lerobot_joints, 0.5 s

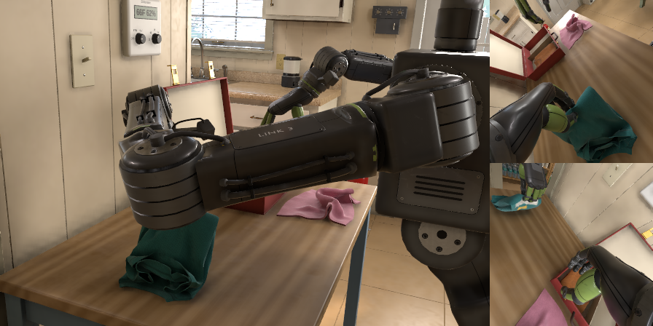R joints 74 85 -66 138 77 -64 31, 369 -260 200, 0 0 -100, 91 42 0, 40, tips 15 20 124, 21 74 125, 4 74 125, -13 75 122, -27 76 109. L joints 74 35 -74 94 94 -75 -36, 461 79 122, 0 15 -99, 3 99 15, 0, tips 17 -43 122, 21 -59 125, 4 -57 124, -13 -54 122, -27 -55 109. Torso joints 449. Base. Camera 41 814 461, 35 -89 -27, -92 -38 4
{"right_j1.pos": 74.0, "right_j2.pos": 85.3, "right_j3.pos": -66.1, "right_j4.pos": 137.6, "right_j5.pos": 76.8, "right_j6.pos": -63.7, "right_j7.pos": 30.8, "right_grip.pos": 41, "right_thumb_x.pos": 14.7, "right_thumb_y.pos": 19.7, "right_thumb_z.pos": 124.3, "right_index_x.pos": 20.9, "right_index_y.pos": 74.4, "right_index_z.pos": 125.5, "right_middle_x.pos": 4.2, "right_middle_y.pos": 74.3, "right_middle_z.pos": 125.2, "right_ring_x.pos": -12.6, "right_ring_y.pos": 74.8, "right_ring_z.pos": 121.6, "right_little_x.pos": -27.4, "right_little_y.pos": 76.5, "right_little_z.pos": 109.1, "left_j1.pos": 73.7, "left_j2.pos": 35.1, "left_j3.pos": -73.6, "left_j4.pos": 94.4, "left_j5.pos": 94.1, "left_j6.pos": -74.7, "left_j7.pos": -36.5, "left_grip.pos": 0, "left_thumb_x.pos": 16.8, "left_thumb_y.pos": -43.4, "left_thumb_z.pos": 121.9, "left_index_x.pos": 21.2, "left_index_y.pos": -59.4, "left_index_z.pos": 125.2, "left_middle_x.pos": 4.3, "left_middle_y.pos": -56.9, "left_middle_z.pos": 124.5, "left_ring_x.pos": -12.7, "left_ring_y.pos": -54.0, "left_ring_z.pos": 122.0, "left_little_x.pos": -27.4, "left_little_y.pos": -55.5, "left_little_z.pos": 109.3, "t1.pos": 449.0, "forward.pos": 0.0, "left.pos": 0.0, "turn_left.pos": 0.0}

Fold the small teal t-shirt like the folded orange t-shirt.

{"right_j1.pos": 73.9, "right_j2.pos": 85.3, "right_j3.pos": -66.1, "right_j4.pos": 137.6, "right_j5.pos": 76.7, "right_j6.pos": -63.7, "right_j7.pos": 30.8, "right_grip.pos": 41, "right_thumb_x.pos": 14.8, "right_thumb_y.pos": 20.2, "right_thumb_z.pos": 124.3, "right_index_x.pos": 20.8, "right_index_y.pos": 73.7, "right_index_z.pos": 125.4, "right_middle_x.pos": 4.2, "right_middle_y.pos": 73.7, "right_middle_z.pos": 125.2, "right_ring_x.pos": -12.5, "right_ring_y.pos": 74.3, "right_ring_z.pos": 121.5, "right_little_x.pos": -27.4, "right_little_y.pos": 76.3, "right_little_z.pos": 109.0, "left_j1.pos": 76.2, "left_j2.pos": 36.7, "left_j3.pos": -72.9, "left_j4.pos": 94.8, "left_j5.pos": 96.8, "left_j6.pos": -76.8, "left_j7.pos": -36.9, "left_grip.pos": 0, "left_thumb_x.pos": 16.9, "left_thumb_y.pos": -54.9, "left_thumb_z.pos": 117.2, "left_index_x.pos": 20.2, "left_index_y.pos": -48.4, "left_index_z.pos": 121.2, "left_middle_x.pos": 4.4, "left_middle_y.pos": -52.5, "left_middle_z.pos": 122.5, "left_ring_x.pos": -12.7, "left_ring_y.pos": -53.9, "left_ring_z.pos": 121.9, "left_little_x.pos": -27.3, "left_little_y.pos": -55.3, "left_little_z.pos": 109.3, "t1.pos": 449.2, "forward.pos": 0.0, "left.pos": 0.0, "turn_left.pos": 0.0}
